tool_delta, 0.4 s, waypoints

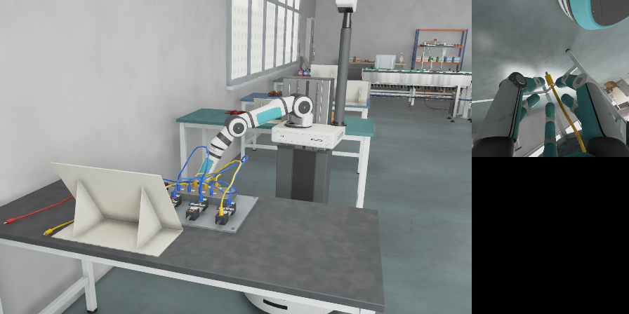R -68 953 1773, 53 75 -39, 59 -66 -47, 40, tips 0 -28 147, 27 -9 147, 17 23 147, -17 22 146, -27 -9 146. Base. Camera 1499, 0 29 96, 100 -1 0

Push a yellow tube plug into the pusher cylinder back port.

R498503557514503503501t500500500i500500501m500501499r500500500l500500500 B500500500
